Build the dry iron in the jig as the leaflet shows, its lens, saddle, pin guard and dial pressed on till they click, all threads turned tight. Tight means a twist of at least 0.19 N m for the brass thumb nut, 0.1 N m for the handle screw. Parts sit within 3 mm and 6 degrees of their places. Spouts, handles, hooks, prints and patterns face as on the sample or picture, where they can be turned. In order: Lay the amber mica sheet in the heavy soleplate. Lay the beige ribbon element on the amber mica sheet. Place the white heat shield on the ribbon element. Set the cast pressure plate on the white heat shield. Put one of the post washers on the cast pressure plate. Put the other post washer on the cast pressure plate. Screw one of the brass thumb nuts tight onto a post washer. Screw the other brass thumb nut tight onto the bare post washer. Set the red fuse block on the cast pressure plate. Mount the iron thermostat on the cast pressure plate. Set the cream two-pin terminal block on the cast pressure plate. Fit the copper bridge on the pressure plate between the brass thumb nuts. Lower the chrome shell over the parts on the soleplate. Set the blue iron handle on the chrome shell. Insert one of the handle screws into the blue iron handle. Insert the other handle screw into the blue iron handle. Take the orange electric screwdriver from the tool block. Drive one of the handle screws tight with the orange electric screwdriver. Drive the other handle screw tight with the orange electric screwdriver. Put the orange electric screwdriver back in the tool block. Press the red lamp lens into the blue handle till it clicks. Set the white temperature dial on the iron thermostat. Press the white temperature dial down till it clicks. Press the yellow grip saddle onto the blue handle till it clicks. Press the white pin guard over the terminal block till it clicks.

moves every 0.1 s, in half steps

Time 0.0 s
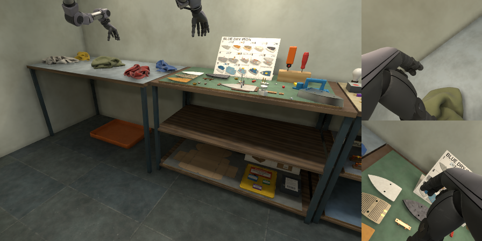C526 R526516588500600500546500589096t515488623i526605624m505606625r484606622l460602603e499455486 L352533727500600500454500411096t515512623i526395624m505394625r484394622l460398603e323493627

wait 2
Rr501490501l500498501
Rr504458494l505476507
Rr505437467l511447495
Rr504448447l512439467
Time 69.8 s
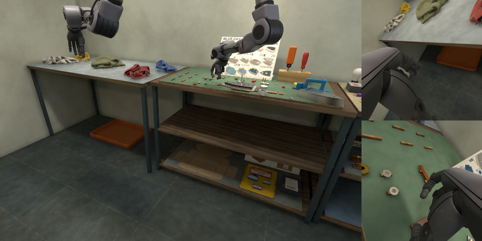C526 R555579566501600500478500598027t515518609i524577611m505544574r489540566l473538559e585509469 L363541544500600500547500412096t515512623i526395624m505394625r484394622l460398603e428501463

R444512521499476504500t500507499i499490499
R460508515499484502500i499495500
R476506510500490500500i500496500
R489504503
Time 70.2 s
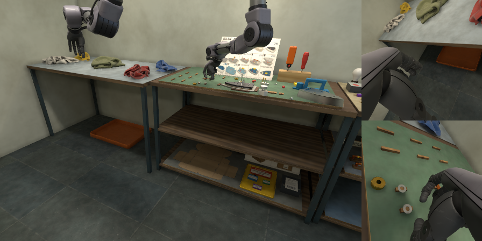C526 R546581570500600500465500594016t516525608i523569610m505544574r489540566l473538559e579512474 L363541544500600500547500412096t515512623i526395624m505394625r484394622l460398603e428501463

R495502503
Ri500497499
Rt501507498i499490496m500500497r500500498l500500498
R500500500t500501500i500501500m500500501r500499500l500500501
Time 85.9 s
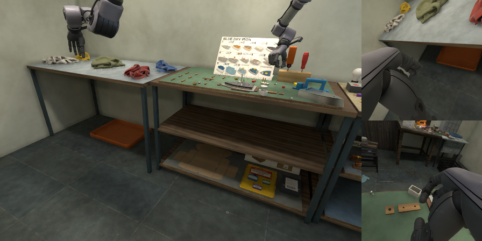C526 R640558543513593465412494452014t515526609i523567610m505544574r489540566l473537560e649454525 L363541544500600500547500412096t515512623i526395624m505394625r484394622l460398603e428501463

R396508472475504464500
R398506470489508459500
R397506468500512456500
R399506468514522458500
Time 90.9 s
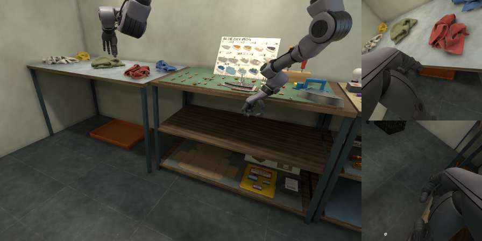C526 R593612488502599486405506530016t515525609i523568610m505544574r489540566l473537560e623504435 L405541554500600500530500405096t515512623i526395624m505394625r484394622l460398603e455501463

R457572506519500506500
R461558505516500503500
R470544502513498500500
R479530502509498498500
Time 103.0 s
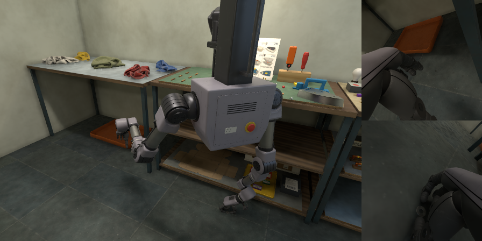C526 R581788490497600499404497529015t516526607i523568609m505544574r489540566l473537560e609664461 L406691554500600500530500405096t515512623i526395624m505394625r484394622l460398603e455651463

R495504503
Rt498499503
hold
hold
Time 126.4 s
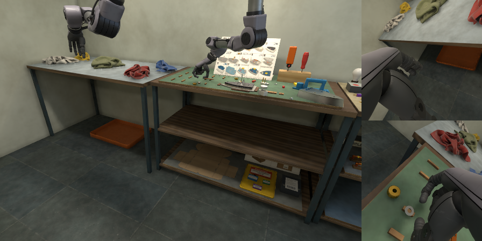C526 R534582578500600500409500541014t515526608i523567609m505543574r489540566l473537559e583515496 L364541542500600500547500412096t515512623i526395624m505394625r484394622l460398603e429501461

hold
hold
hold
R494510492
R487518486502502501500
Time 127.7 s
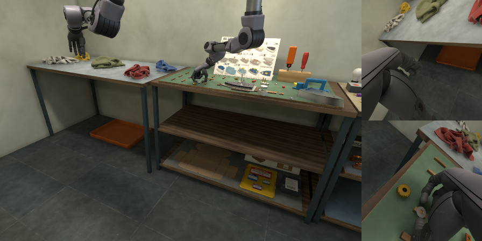C526 R532588575500600500409500541014t515526608i523567609m505543574r489540566l473537559e580515495 L364541542500600500547500412096t515512623i526395624m505394625r484394622l460398603e429501461

hold
Rt500502500i500499500
Rt500505500i500495500
Rt500505500
Ri500495500
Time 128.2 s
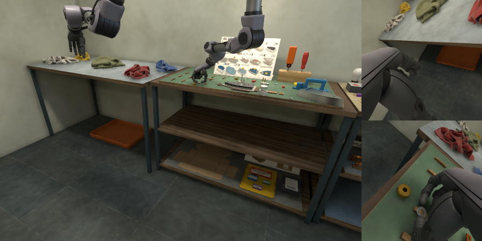C526 R532588575500600500409500541008t516530608i522563609m505543574r489540566l473537559e579515495 L364541542500600500547500412096t515512623i526395624m505394625r484394622l460398603e429501461

Ri500495500
Rt500501500i500495500
Rt500502500i500495500
Rt500503500i500495500
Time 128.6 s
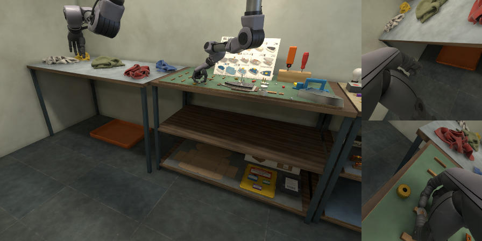C526 R532588575500600500409500541004t516531608i522558610m505543574r489540566l473537559e579515495 L364541542500600500547500412096t515512623i526395624m505394625r484394622l460398603e429501461

Rt500501499i500499499
Rt501503498i500497498m500500497r500500497l500500498
R500500500
R500494500t501505498i500496498m500500497r500500497l500500497
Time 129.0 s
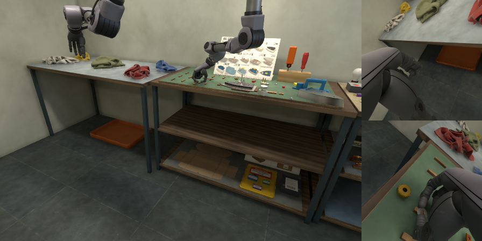C526 R532588575500600500409500541003t516532608i522557609m505543572r489540564l473537558e579515495 L364541542500600500547500412096t515512623i526395624m505394625r484394622l460398603e429501461

R500488500m500500497r500500497
R500486500t500504499m500500497r500500497l500500498
R500486500t500502500i500498499m500500497l500501498
R500484500r500501498
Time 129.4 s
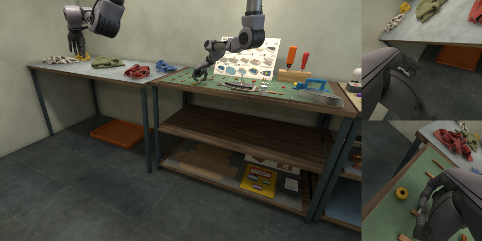C526 R532586575500600500409500541002t515533608i522556609m505543568r489540561l473538555e580515494 L364541542500600500547500412096t515512623i526395624m505394625r484394622l460398603e429501461

R502480501
R502482501r500501500
R500488500
hold
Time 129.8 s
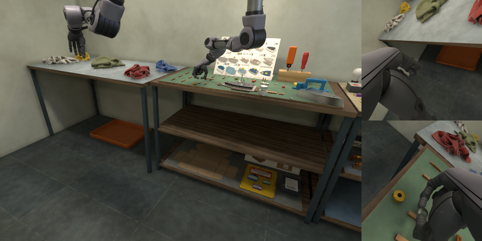C526 R532582575500600500409500541002t515533608i522556609m505543568r488541560l473538554e581515493 L364541542500600500547500412096t515512623i526395624m505394625r484394622l460398603e429501461

hold
R500498500
hold
hold
hold
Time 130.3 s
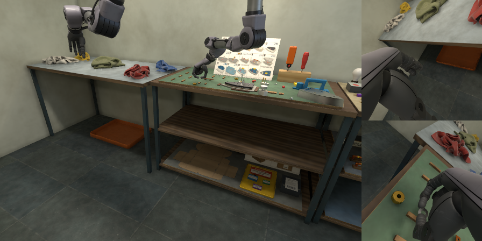C526 R532582575500600500409500541002t515533608i522556609m505543568r488541560l473538554e581515493 L364541542500600500547500412096t515512623i526395624m505394625r484394622l460398603e429501461

R500512500
R500522500
R500524500
R500520500
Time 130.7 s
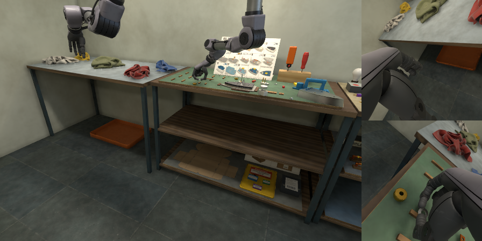C526 R532585575500600500409500541002t515533608i522556609m505543568r488541560l473538554e580515494 L364541542500600500547500412096t515512623i526395624m505394625r484394622l460398603e429501461

R500516500
R500512500
R500506500
R500504500m500500501
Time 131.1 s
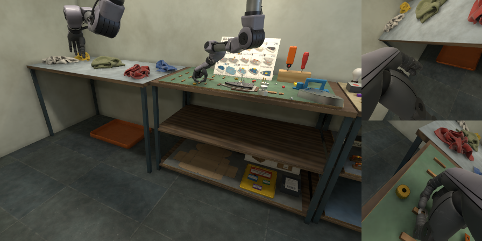C526 R532588575500600500409500541002t515533608i522556609m505543568r488541560l473538554e580515495 L364541542500600500547500412096t515512623i526395624m505394625r484394622l460398603e429501461

R500504500t500500499i500501500m500500502r500500502l500500501
Rt500497500i500506500m500500505r500499504l500499503
Rt500494501i501509501m500500506r500499505l500499505
Rt500494501r500499504
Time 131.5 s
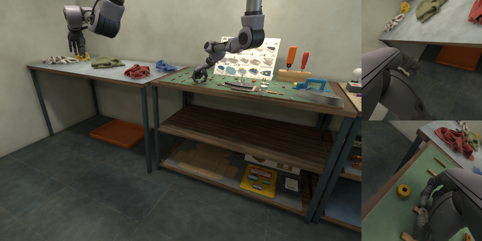C526 R532588575500600500409500541005t515532608i522560609m505543571r489540563l473538556e580515495 L364541542500600500547500412096t515512623i526395624m505394625r484394622l460398603e429501461

hold
Ri500502500
hold
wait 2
R499500502
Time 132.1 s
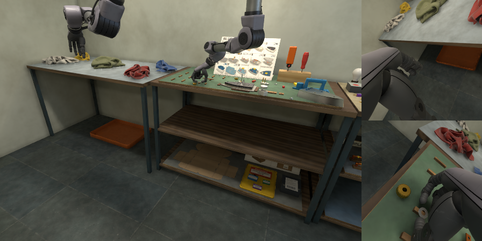C526 R532588575500600500409500541013t515527609i523566610m505543574r489540566l473537559e580515495 L364541542500600500547500412096t515512623i526395624m505394625r484394622l460398603e429501461

R500498506
R500498508
R500500506
hold
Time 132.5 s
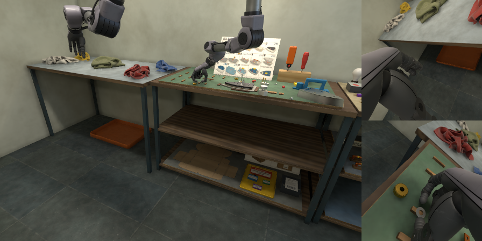C526 R532588576500600500409500541013t515527609i523566610m505543574r489540566l473537559e579515496 L364541542500600500547500412096t515512623i526395624m505394625r484394622l460398603e429501461

hold
Rt500503500i500498500
Rt500506500i499495500
Ri499495500
Ri499495500
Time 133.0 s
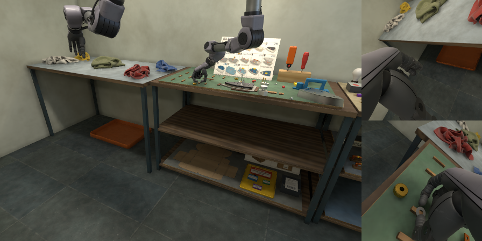C526 R532588576500600500409500541006t515532609i522562610m505543574r489540566l473537559e580515496 L364541542500600500547500412096t515512623i526395624m505394625r484394622l460398603e429501461

Ri499494500
Rt500501500i499494500
Rt500498499i500499499
R500500500t501501498i500498498m500500498r500500498l500500499
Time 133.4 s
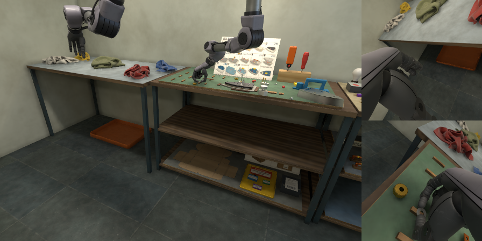C526 R532588576500600500409500541004t515531609i522557610m505543574r489540566l473537559e580515496 L364541542500600500547500412096t515512623i526395624m505394625r484394622l460398603e429501461

Rt501502498m500500497r500500497l500500497
R500494500t501504499i500496499m500500497
R500488500i500496499m500500497r500500497
R500486500m500500497r500500497l500500498
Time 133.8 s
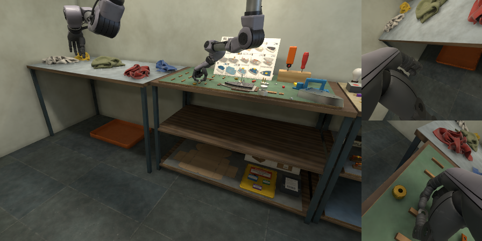C526 R532586576500600500409500541002t516533608i522556609m505543570r489540562l473537557e580515496 L364541542500600500547500412096t515512623i526395624m505394625r484394622l460398603e429501461

R500486500t500504499i500496498m500500497l500500498
R500482500m500500497r500501498l500500498
R502480501m500500497r500501498l500501498
R502484501
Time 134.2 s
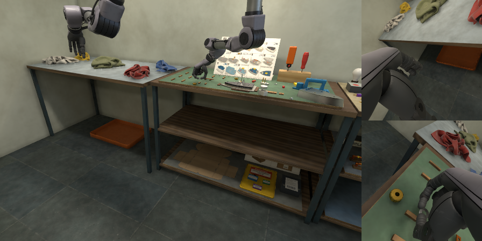C526 R532583576500600501409500541001t515533608i522555609m505544567r488541559l473538554e580515495 L364541542500600500547500412096t515512623i526395624m505394625r484394622l460398603e429501461

R500490500t501502499i500498499m500501499r500501499l500501499
R500494500m500500501r500501500l500501500
R500496500r500500501
Rl500500501
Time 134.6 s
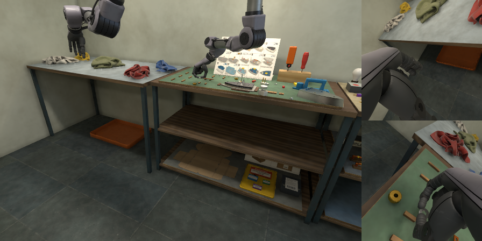C526 R532582576500600500409500541001t516533608i522555609m505544567r488542559l473539554e581515495 L364541542500600500547500412096t515512623i526395624m505394625r484394622l460398603e429501461

hold
hold
R512506508499500502500
R527510516
R536512521499500502500
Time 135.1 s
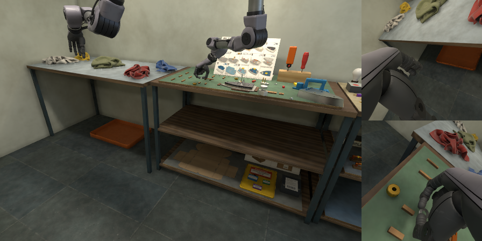C526 R534583578499600500409499541001t516533608i522555609m505544567r488541560l473539554e583515496 L364541542500600500547500412096t515512623i526395624m505394625r484394622l460398603e429501461

R536512519499500504500
R532514518
R530516517501498502500
R519516512
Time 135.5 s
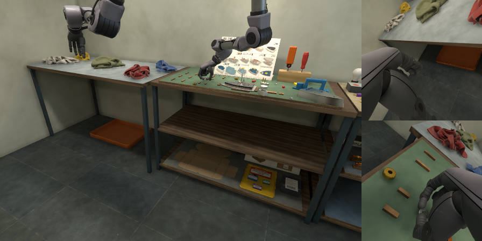C526 R542586582497600500409497540001t516533608i522555609m505544567r488541560l473539554e590514501 L364541542500600500547500412096t515512623i526395624m505394625r484394622l460398603e429501461

R511514505499500502500
R502514501
R502512501
R500510500
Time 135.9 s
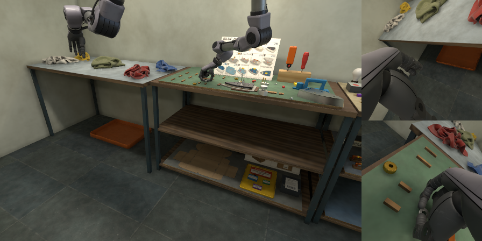C526 R543588582496600500409497541001t516533608i522555609m505544567r488541560l473539554e591513503 L364541542500600500547500412096t515512623i526395624m505394625r484394622l460398603e429501461

R500508500m500500501
R498506499t500501500i500499500m500500501
Rt500499500i500501500m500500499
Rm500500499
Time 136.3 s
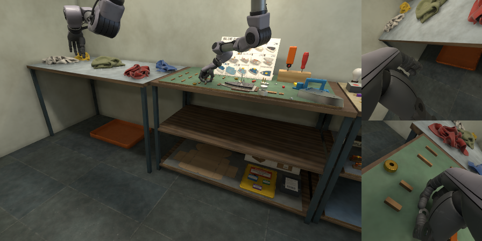C526 R543590583496600500409497541002t515533608i522556609m505544567r488541560l473539554e590513503 L364541542500600500547500412096t515512623i526395624m505394625r484394622l460398603e429501461

Rt500498500i500502500
Rt500498500
Rt500496500i501506500m500500503r500499503l500499502
Rt500493500i501509500m500500505r500499504l500499504
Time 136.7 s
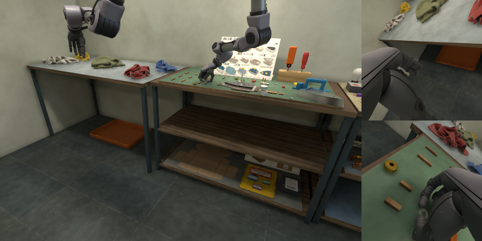C526 R543590583496600500409497541005t515531608i522558610m505543567r489541560l473538555e590513503 L364541542500600500547500412096t515512623i526395624m505394625r484394622l460398603e429501461

Rt500495500m500500506r500499505
Rl500500503
Rr500500502
R500498500m500500501
R500494500m500500501r500500501
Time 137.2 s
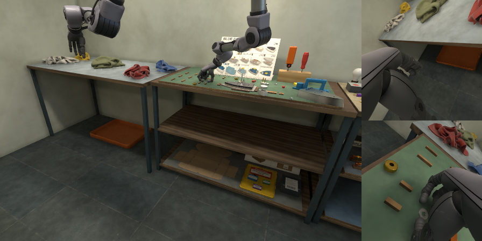C526 R543590582496600500409497541014t515526608i523566610m505543573r489540565l473538559e590513503 L364541542500600500547500412096t515512623i526395624m505394625r484394622l460398603e429501461

hold
hold
hold
R501500504
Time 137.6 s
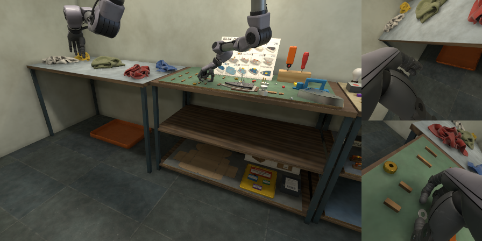C526 R543589582496600500409497541014t515526608i523566610m505543574r489540566l473538559e590513503 L364541542500600500547500412096t515512623i526395624m505394625r484394622l460398603e429501461

R501502511
R501502511
R500504508
hold
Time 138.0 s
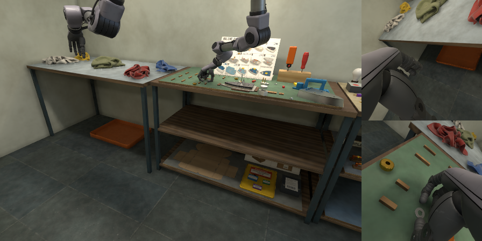C526 R543590584496600500409497541014t515526608i523566610m505543574r489540566l473538559e590513505 L364541542500600500547500412096t515512623i526395624m505394625r484394622l460398603e429501461

R499504502
hold
R500502500
Rt500501501
hold
Rt500502501i500498500
Rt500505500i500495500
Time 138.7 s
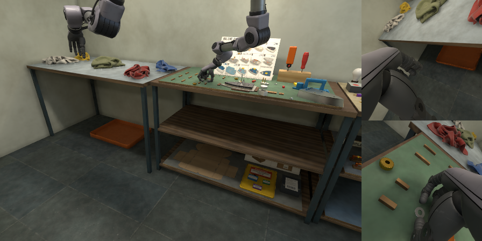C526 R543590584496600500409497541013t516527608i523565610m505543574r489540566l473538559e590513505 L364541542500600500547500412096t515512623i526395624m505394625r484394622l460398603e429501461

hold
Ri500495500
Ri500495500
Rt500502500i500495500
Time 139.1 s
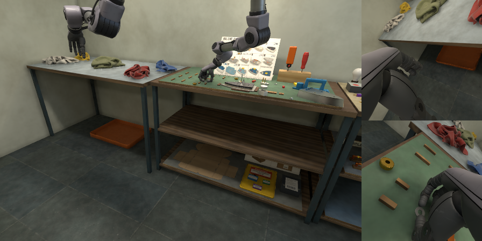C526 R543590584496600500409497541006t516530608i522559610m505543574r489540566l473538559e590513505 L364541542500600500547500412096t515512623i526395624m505394625r484394622l460398603e429501461

Rt500503500i500495500
Rt500499500i500499499
Rt501503499i500497498m500500498r500500498l500500499
Rt501504498i500496497m500500497r500500497l500500497
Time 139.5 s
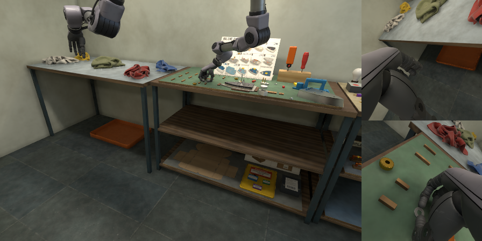C526 R543590585496600500409497541005t516530608i522557609m505543573r489540565l473538559e590513505 L364541542500600500547500412096t515512623i526395624m505394625r484394622l460398603e429501461

R500500500m500500497
R500496500t500505499m500500497r500500497
R500490500i500495498m500500497r500500497l500500498
R500486500m500500497l500500498
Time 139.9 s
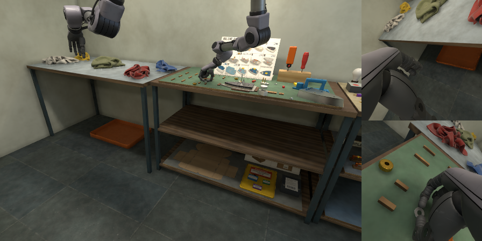C526 R543589584496600500409497541005t515531608i522557609m505544570r489540562l473538556e590513505 L364541542500600500547500412096t515512623i526395624m505394625r484394622l460398603e429501461

R500484500t501505498m500500497r500500497l500500498
R500482500
R500480500m500500497r500501498l500501498
R500484500
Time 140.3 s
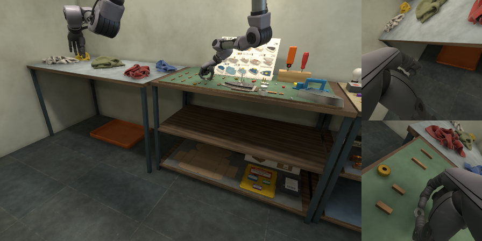C526 R543585585496600500409497541005t515530609i522557610m505544566r489540559l473538553e591513504 L364541542500600500547500412096t515512623i526395624m505394625r484394622l460398603e429501461

R500490500
R500494500m500501499r500501499l500501499
hold
hold
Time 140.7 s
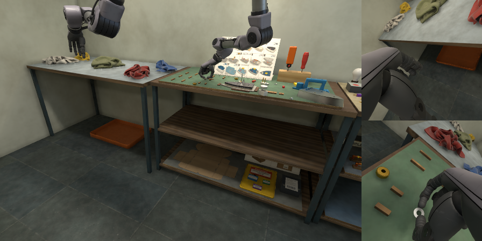C526 R543584585496600500409497541005t515530609i522557610m505544564r488541558l472539552e592513504 L364541542500600500547500412096t515512623i526395624m505394625r484394622l460398603e429501461

hold
hold
R500510500
R501520498
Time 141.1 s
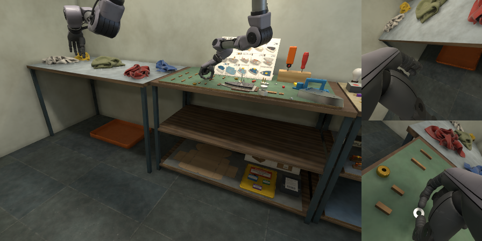C526 R543585584496600500409497541005t515530609i522557610m505544564r488542557l472540552e592513504 L364541542500600500547500412096t515512623i526395624m505394625r484394622l460398603e429501461

R501522498
R500520500
R499514502
R499510502
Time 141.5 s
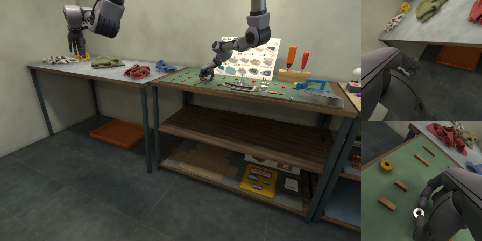C526 R543589584496600500409497541005t515530609i522557610m505544564r488542557l472540552e590513505 L364541542500600500547500412096t515512623i526395624m505394625r484394622l460398603e429501461

R500506500
R500506500t502504498i500497498
Rt501501499i500499499
Rt500499500i500501500
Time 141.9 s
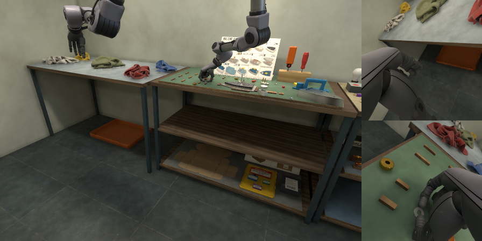C526 R543590584496600500409497541005t516530608i522557610m505544564r488542557l472540552e590513505 L364541542500600500547500412096t515512623i526395624m505394625r484394622l460398603e429501461

hold
Rt499498500i500501500
Rt500497500i501506500m500499504r500499503l500499503
Rt500495500i501508500m500500506r500499505l500499504
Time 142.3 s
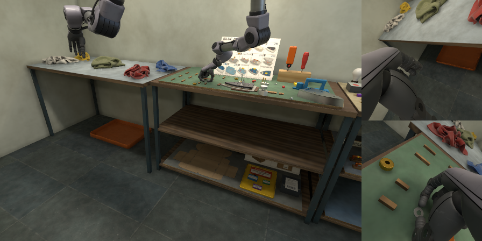C526 R543590584496600500409497541009t515528608i522561610m505544566r488541559l473539553e590513505 L364541542500600500547500412096t515512623i526395624m505394625r484394622l460398603e429501461

Rt501497500m500499507r500499506l500499505
Rt501500500m500500506r500499505l500499504
Rt500501500l500499503
Rt500501500r500500502
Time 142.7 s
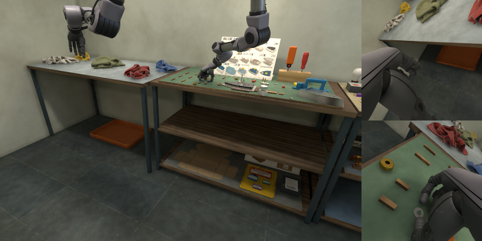C526 R543590584496600500409497541013t516527608i523566610m505544573r489540565l473538558e590513505 L364541542500600500547500412096t515512623i526395624m505394625r484394622l460398603e429501461

R500496500m500500501l500500501
R500494500l500500501
hold
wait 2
R501500496
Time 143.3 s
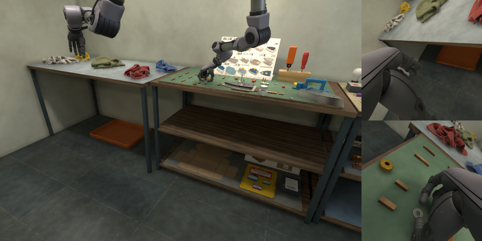C526 R543589584496600500409497541013t516527608i523566610m505544574r489540566l473538559e590513505 L364541542500600500547500412096t515512623i526395624m505394625r484394622l460398603e429501461

R500502494
R500504494
hold
R500504500
